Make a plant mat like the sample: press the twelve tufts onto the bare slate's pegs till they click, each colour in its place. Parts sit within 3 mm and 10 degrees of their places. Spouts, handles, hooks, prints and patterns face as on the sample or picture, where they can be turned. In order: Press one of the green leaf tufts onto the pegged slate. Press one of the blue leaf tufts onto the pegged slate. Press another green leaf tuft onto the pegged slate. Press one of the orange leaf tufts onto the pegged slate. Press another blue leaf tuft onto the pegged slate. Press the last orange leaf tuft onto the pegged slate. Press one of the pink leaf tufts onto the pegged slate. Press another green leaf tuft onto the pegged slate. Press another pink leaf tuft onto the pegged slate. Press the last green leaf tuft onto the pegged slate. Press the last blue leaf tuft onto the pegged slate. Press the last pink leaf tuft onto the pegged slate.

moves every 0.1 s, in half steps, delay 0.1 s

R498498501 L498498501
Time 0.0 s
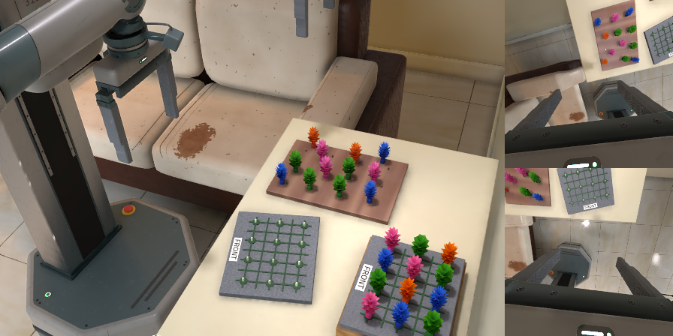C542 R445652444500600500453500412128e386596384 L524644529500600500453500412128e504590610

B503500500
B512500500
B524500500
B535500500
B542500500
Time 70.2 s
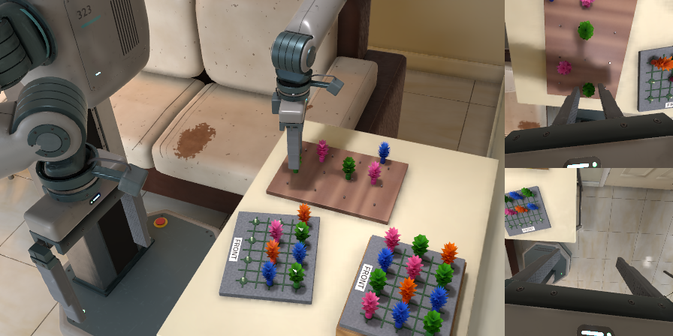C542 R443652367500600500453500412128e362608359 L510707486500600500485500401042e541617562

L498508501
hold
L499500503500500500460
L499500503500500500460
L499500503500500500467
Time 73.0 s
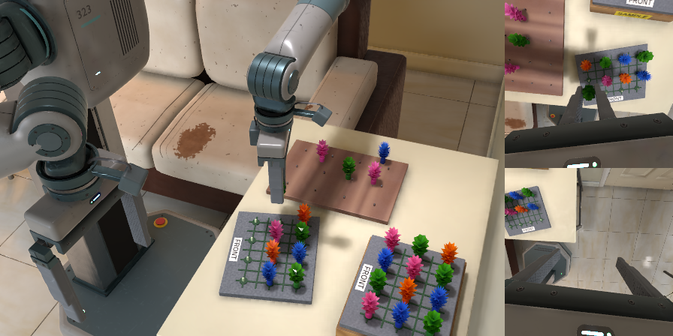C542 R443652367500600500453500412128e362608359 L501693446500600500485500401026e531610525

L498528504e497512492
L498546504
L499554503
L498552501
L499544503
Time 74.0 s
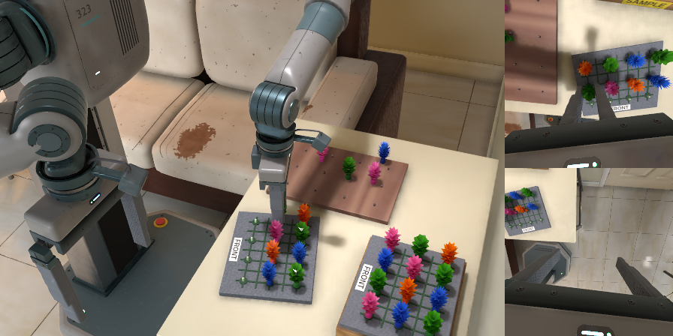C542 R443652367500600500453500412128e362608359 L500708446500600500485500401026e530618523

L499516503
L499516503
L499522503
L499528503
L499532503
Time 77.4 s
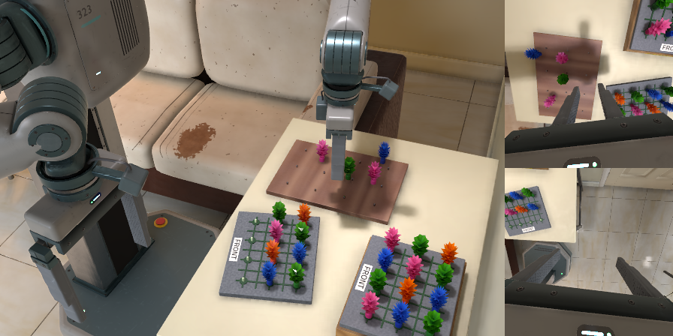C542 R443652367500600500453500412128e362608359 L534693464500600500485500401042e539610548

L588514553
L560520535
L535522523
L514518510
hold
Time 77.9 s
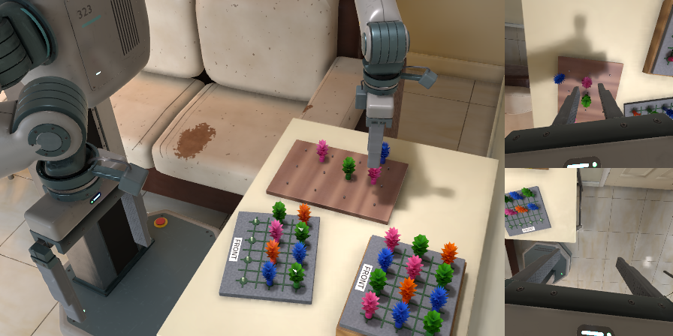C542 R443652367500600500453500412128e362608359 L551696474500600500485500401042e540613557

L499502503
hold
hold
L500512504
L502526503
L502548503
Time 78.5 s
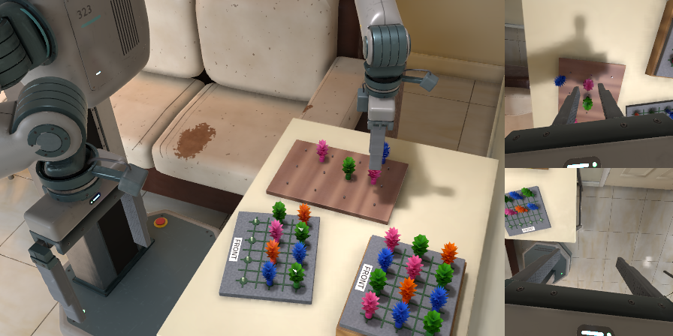C542 R443652367500600500453500412128e362608359 L552698474500600500485500401042e540614557

L501558502
L499556503
L499540503
L499522503
hold
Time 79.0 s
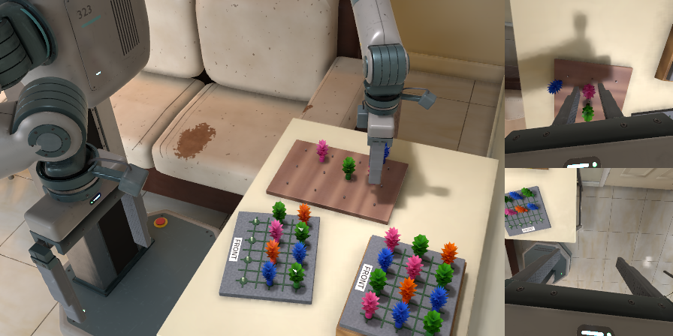C542 R443652367500600500453500412128e362608359 L552709474500600500485500401042e540620556

hold
L499498503500500500460
L499498503500500500460
L498498501500500500460
hold
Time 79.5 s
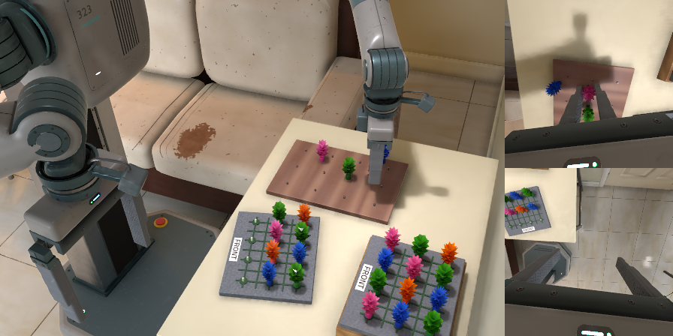C542 R443652367500600500453500412128e362608359 L552710474500600500485500401026e540621556

hold
hold
L498482504
L498460504
L497424502e500454500
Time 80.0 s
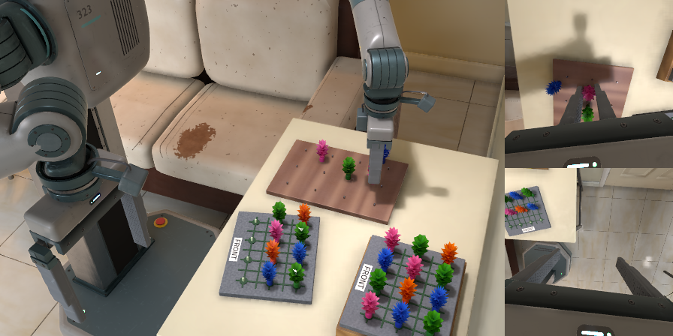C542 R443652367500600500453500412128e362608359 L552709474500600500485500401026e540621556

L491400494
L465402470
L437422445
L411454422
L400478409
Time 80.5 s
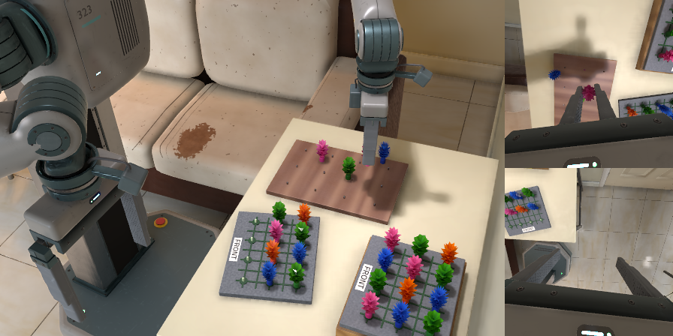C542 R443652367500600500453500412128e362608359 L546691469500600500485500401026e540610554

L395492405
L393498404
L393498404e466498394
L393498404
L394498403
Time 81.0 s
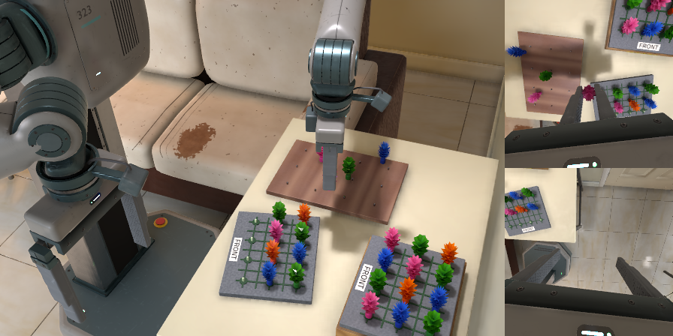C542 R443652367500600500453500412128e362608359 L524690448500600500485501401026e534609534

L393500404
L393500404
L393498404
L395496405
L396498407
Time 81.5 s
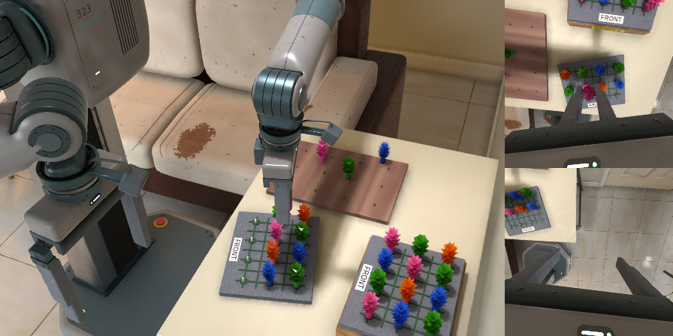C542 R443652367500600500453500412128e362607359 L501690428500600501485501401026e523609511

L407502417
L420510430
L446516451
L466518472
L484514489
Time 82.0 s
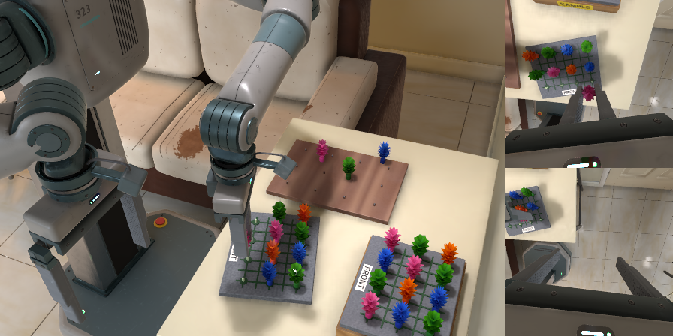C542 R443652367500600500453500412128e362607359 L484692412500600501485501401026e509612494

hold
L498500501
hold
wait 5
L499496506
hold
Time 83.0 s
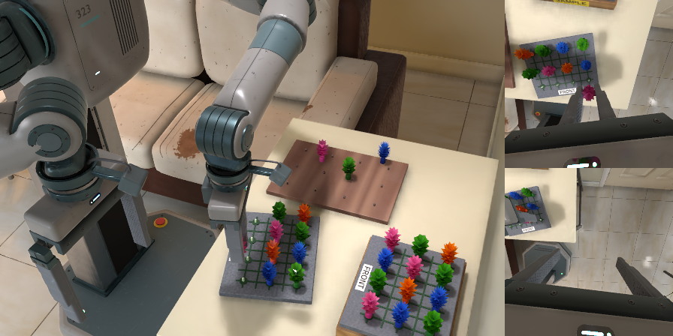C542 R443652367500600500453500412128e362607359 L483693411500600500485500401026e507613492

hold
L499498503
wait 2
L499512503
L501528502
L501546502
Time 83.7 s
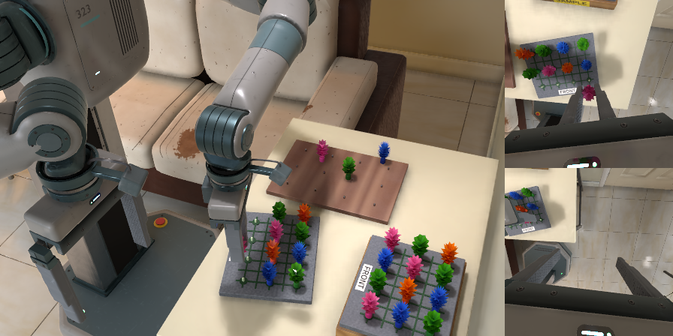C542 R443652367500600500453500412128e362607359 L483694411500600500485500401026e507613492

L501554502
L499552503
L499544503
L498534504
L499524503
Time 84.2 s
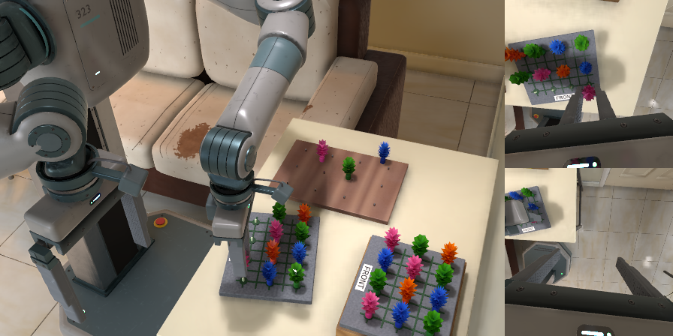C542 R443652367500600500453500412128e362607359 L483704411500600500485500401026e507620491

L499518503
L499516503
L499514503
L499514503
L499514503
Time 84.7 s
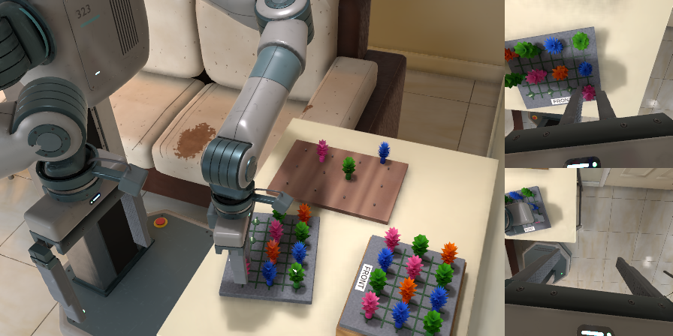C542 R443652367500600500453500412128e362607359 L483709411500600500485500401026e506623491

L499520503
L499526503
L499532503
hold
hold
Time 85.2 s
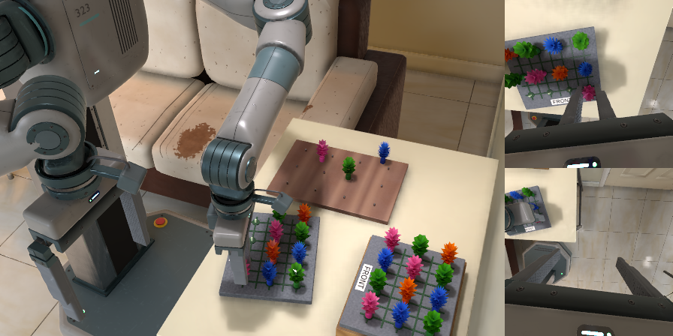C542 R443652368500600500453500412128e362607359 L483709411500600500485500401026e506623491

hold
L499538503
L499544503
hold
hold
hold
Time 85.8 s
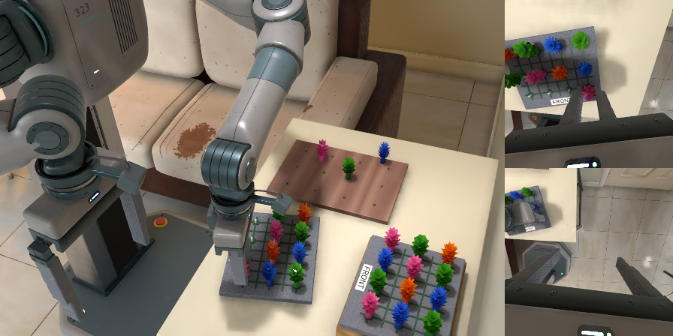C542 R443652368500600500453500412128e362607359 L483709411500600500485500401026e505624490

L500522504
L500504504500500500510
L499500503
L498484501
L496468505
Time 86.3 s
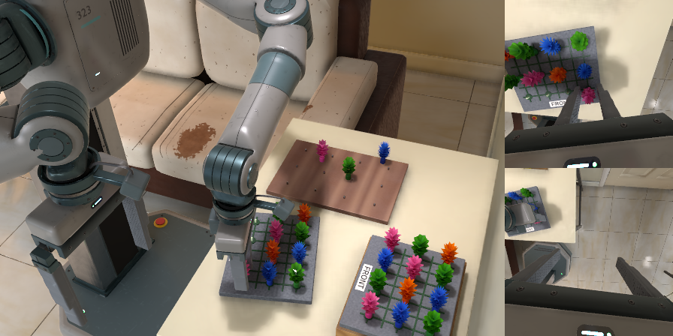C542 R444653367500600500453500412128e362608359 L483711410500600501485501401036e506624491

L498456508
L503432508
L511414514
L530420540
L552442571500500500506e558452565
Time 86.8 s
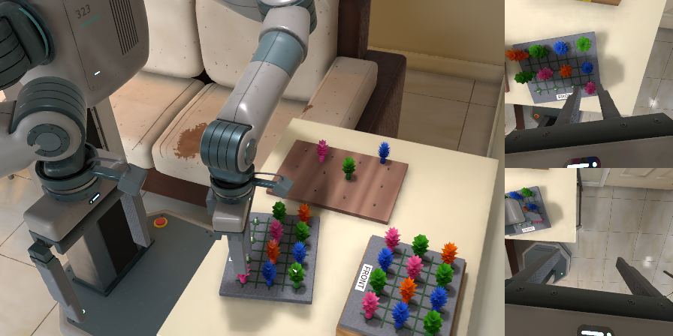C542 R443652367500600500453500412128e362607359 L484699412500600500485500401036e508618492

L572468596
L582486607
L584496610
L585500609
L584498608
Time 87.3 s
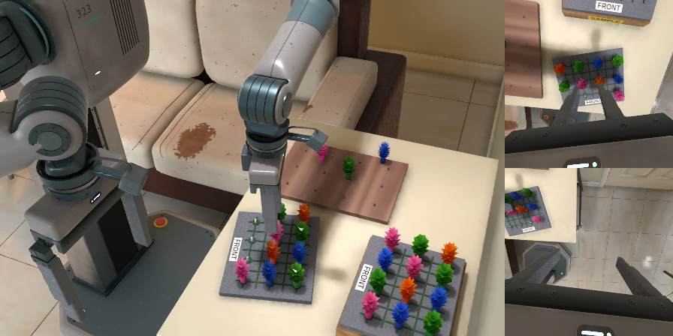C542 R443652367500600500453500412128e362607359 L500693431500600499486499401042e522610510

L584498608
L583498609
L584498610
L583498609
L583498609
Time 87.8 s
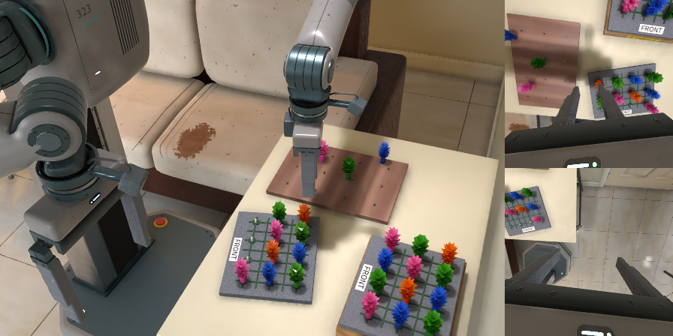C542 R443652367500600500453500412128e362607359 L518693453500600499485499401042e534609533

L582500607e524500606
L579502604e518498600
L571508590e513504584
L557514575e508510566
L537522552e505516542
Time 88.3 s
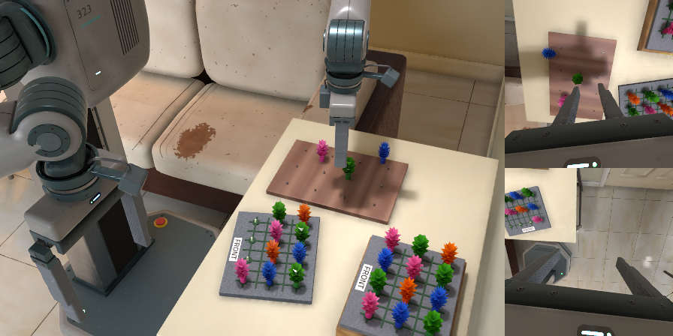C542 R443652367500600500453500412128e362608359 L535694474500600500485500401042e540609556

L522524531e502512522
L510516515e501512509
Le500504500
hold
hold
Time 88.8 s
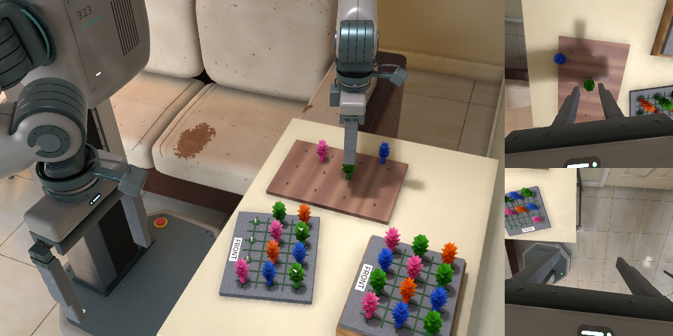C542 R443652367500600500453500412128e362608359 L539698479500600500485500401042e541611563

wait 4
L498500501
hold
hold
hold
L498512501
L498526501
